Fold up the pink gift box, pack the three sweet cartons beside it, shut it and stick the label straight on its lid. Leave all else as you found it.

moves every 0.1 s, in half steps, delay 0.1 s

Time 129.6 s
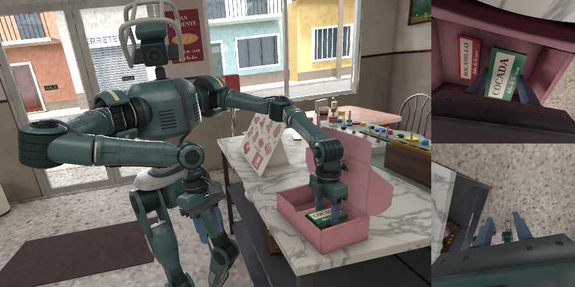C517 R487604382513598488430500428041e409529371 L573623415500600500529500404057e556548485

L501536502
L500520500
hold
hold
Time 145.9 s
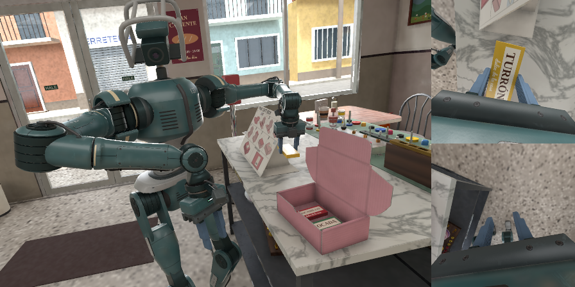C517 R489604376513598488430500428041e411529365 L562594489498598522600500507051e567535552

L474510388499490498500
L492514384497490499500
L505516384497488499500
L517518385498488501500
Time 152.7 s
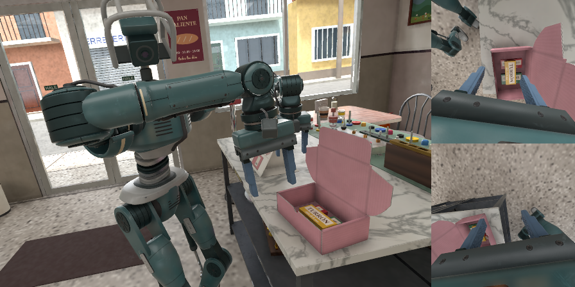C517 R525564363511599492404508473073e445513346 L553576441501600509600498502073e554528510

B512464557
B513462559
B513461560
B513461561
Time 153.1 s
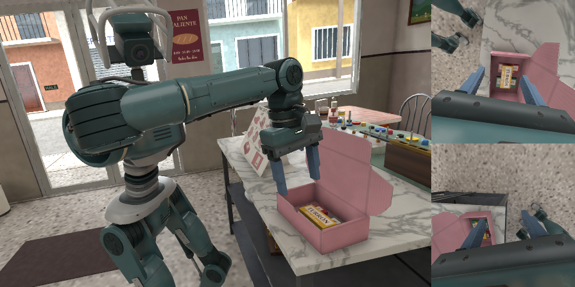C517 R537564363512599494409508459073e462513333 L553576445500600509599498516073e542528514

B513461561
B514460561
B514460561
B513461561
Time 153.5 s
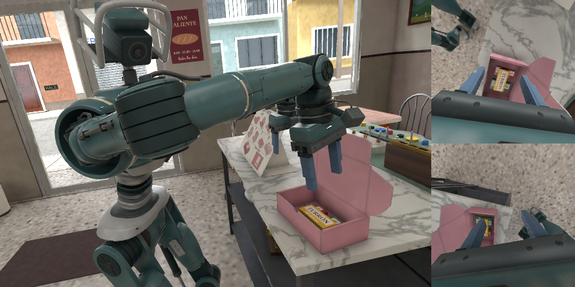C517 R552564366513599497419508442073e483513323 L552576449498600509593498536073e529528515

B512463559
B512464557
B512465555
B511466552
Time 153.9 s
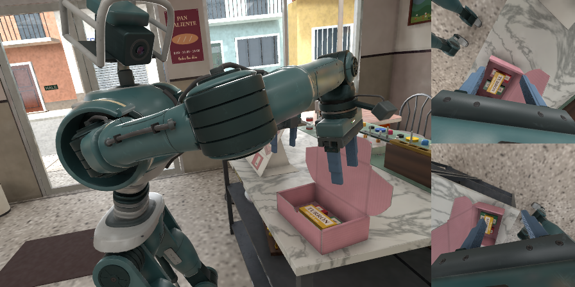C517 R565564372513599499430508429073e504513317 L550576454497600508586498552073e516528514

B511468549
B510470547
B509472543
B508475539
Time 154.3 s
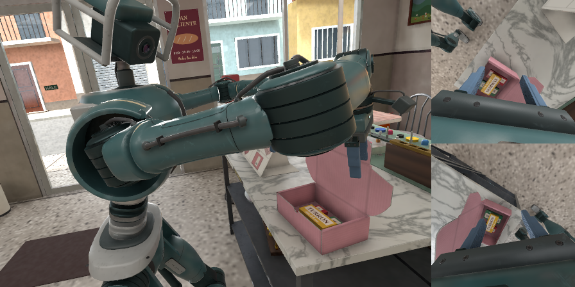C517 R575564378513599501442508419073e523513314 L548576457495600508577498563073e506528511

B507477535
B506480530
B505483525
B504487520
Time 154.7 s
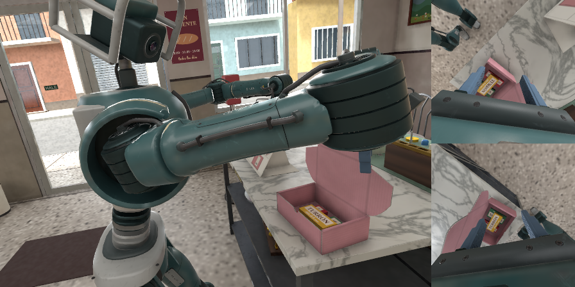C517 R580564382513599502449508414073e536513314 L547576458495600507571498570073e499528508

B503490516
B502493511
B501497506
hold
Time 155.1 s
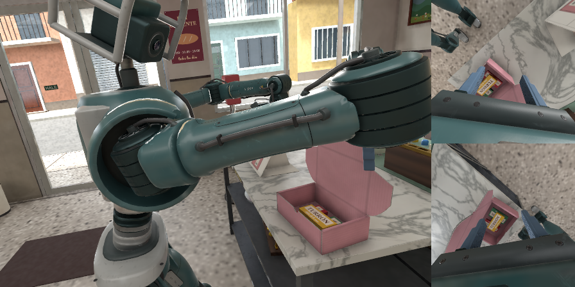C517 R583564385513599503453508412073e543513315 L546576459494600507568498574073e495528507

hold
hold
hold
R517510507504522503500 L542496508498520496500
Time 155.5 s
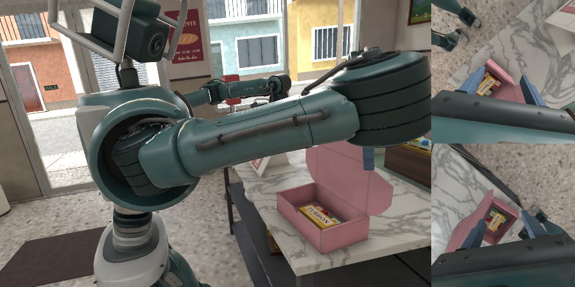C517 R583564385513599503454509412073e543513315 L546576459494600507568498574073e495528507

R533520517504544504500 L584494517496540493500
R543526519505552506500 L605494517497548490500
R543526519504552504500 L605494517496550488500
R540522518506554504500 L603490518496550488500
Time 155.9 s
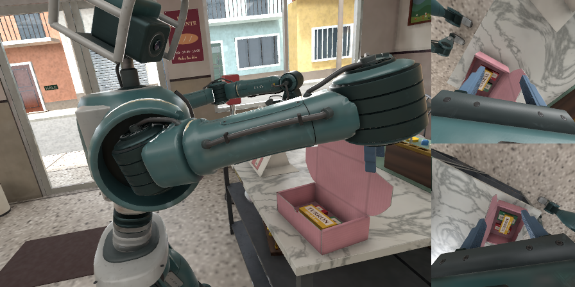C517 R590568388511599502429509430073e545515320 L563575462501600506585496553073e499527502

R539524521506554504500 L596492517497546490500
R541524520506552504500 L562496512498530492500
R538524519504548504500 L524498504
R523512511504532503500
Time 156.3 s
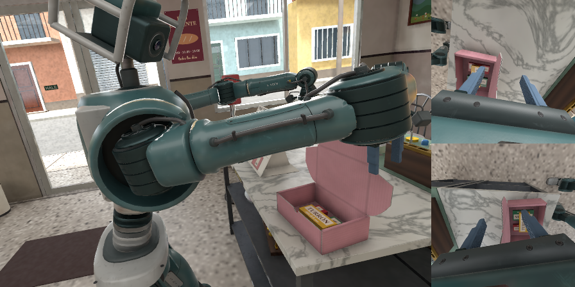C517 R598573392509600502408509462073e547518329 L579574465508600502595492529073e506527494

R507504505 L500498500500500500500
hold
hold
R497526499501500497460 L496526500501500497460
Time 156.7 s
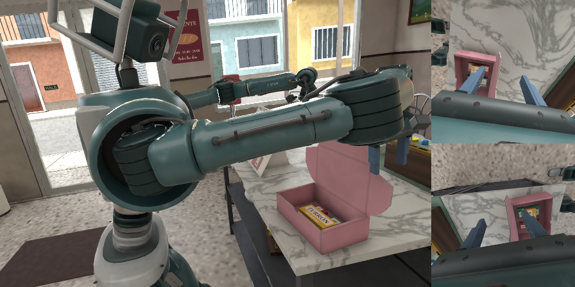C517 R600574393508600503405509472073e548519333 L579574465508600502595492529073e506527494

R494552501501500497460 L494554501501500497460
R491566500501500497460 L492568502501500497460
R490560503501500497460 L491562500501498497460
R488538499500506500460 L486538498500492500460
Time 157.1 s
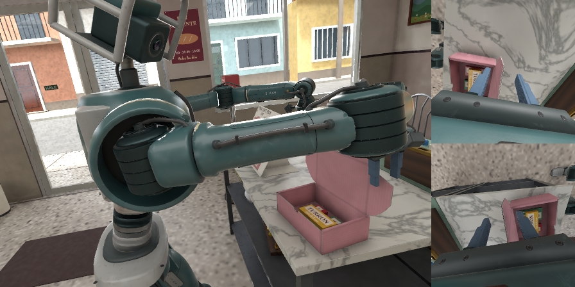C517 R599585393510599503405511472049e548523331 L577584466510599503595490529047e505531496

R485514496500514504460 L485512496497486504460
R483502493499518507464 L484500495496482504467
R481502494499522507500 L483502493496478504500
R479500499503532505500 L482502491496468502500
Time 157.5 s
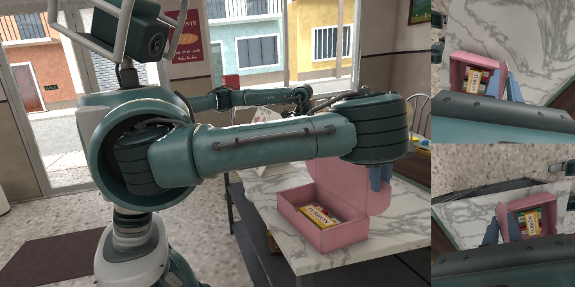C517 R596588392508600502402508481013e549525329 L574587465508600502592492539011e503534498

R479500502505544502500e497492486 L483502488496458497500
R479500503506550499500e496490484 L485502487496452496500
R479502506507550496500e496492484 L484502486496450496500
R479502506508550498500e497496486 L485502483495448494500
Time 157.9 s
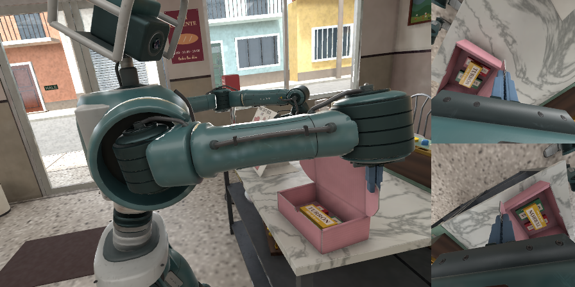C517 R591589392508600502401508513002e548524327 L570588462509600502575492565002e502534500

R479502508508550498500e496494488 L487502482495448494500
R480502510508550498500 L490502480495450494500
R479502512511550499500 L490502480492450493500
R480504514511550499500 L492502479492450493500
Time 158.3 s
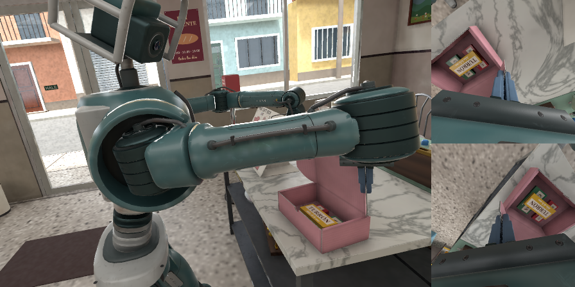C517 R587589393512599503413509548002e547523324 L567589459512599503546491588002e500535501

R482504513511550499500 L492502479492450493500
R482504513513550498500 L494502479491450491500
R481504516513550498500 L494502479493450490500
R481506516514548497500 L494504479492450488500
